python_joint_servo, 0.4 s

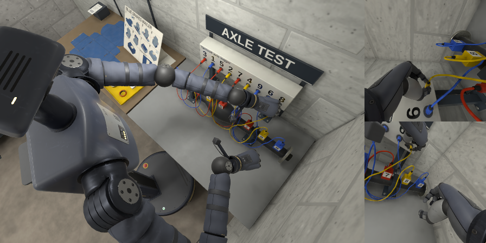R joints 23 54 -53 116 2 -64 73, 511 -259 179, 22 -4 -97, 96 -15 22, 12, tips 15 28 124, 15 66 125, 6 44 75, -10 40 66, -21 39 60. L joints 59 -5 -74 44 18 -21 -8, 729 -132 228, 72 6 -69, -28 94 -21, 3, tips 15 -34 124, 16 -58 125, 7 -45 63, -10 -43 56, -22 -42 51. Torso joints 914. Base. Camera 270 -334 1027, 7 42 -91, 88 -46 -14
right.servo_j([0.397, 0.937, -0.927, 2.023, 0.031, -1.125, 1.279])
right.gripper.move(0.012)
right.move_thumb(0.015, 0.028, 0.124)
right.move_index(0.015, 0.066, 0.125)
right.move_middle(0.006, 0.044, 0.075)
right.move_ring(-0.010, 0.040, 0.066)
right.move_little(-0.021, 0.039, 0.060)
left.servo_j([1.036, -0.095, -1.286, 0.775, 0.309, -0.360, -0.142])
left.gripper.move(0.003)
left.move_thumb(0.015, -0.034, 0.124)
left.move_index(0.016, -0.058, 0.125)
left.move_middle(0.007, -0.045, 0.063)
left.move_ring(-0.010, -0.043, 0.056)
left.move_little(-0.022, -0.042, 0.051)
torso.move(0.914)
base.move(0.000, 0.000, 0.000)

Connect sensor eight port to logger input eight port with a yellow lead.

right.servo_j([0.400, 0.937, -0.926, 2.023, 0.034, -1.126, 1.277])
right.move_thumb(0.015, 0.028, 0.125)
right.move_index(0.014, 0.066, 0.126)
right.move_middle(0.006, 0.044, 0.074)
right.move_little(-0.021, 0.039, 0.059)
left.servo_j([1.067, -0.098, -1.343, 0.746, 0.339, -0.337, -0.105])
left.gripper.move(0.000)
left.move_thumb(0.016, -0.042, 0.122)
left.move_index(0.017, -0.051, 0.123)
left.move_little(-0.021, -0.041, 0.051)
torso.move(0.913)
